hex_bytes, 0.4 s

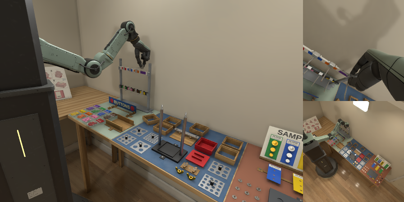R -56 194 1196, 8 99 -12, 70 3 71, 0, tips 20 42 148, 22 69 150, 8 54 76, -13 51 67. Base. Camera 552, 2 36 93, 100 -4 0

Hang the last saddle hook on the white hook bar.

84C8C5851800800800FFF800800800800800800800800800800800800800800800
